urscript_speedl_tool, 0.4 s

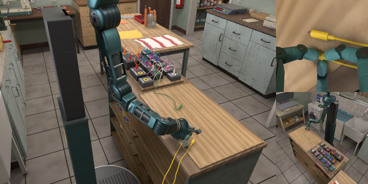R 251 823 823, 39 89 24, -75 45 -48, 12, tips 0 -15 136, 12 7 137, -12 7 137. Base. Camera 1717, 1 54 84, 100 -1 0

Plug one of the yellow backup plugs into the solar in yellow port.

speedl(in_tool([0.000, -0.006, -0.013, 0.00, 0.00, 0.00]), a=5)
rq_move(249)
set_thumb([0.000, 0.003, -0.003])
set_index([-0.004, -0.003, -0.003])
set_middle([0.004, -0.003, -0.003])
set_base([0.000, 0.000, 0.000])
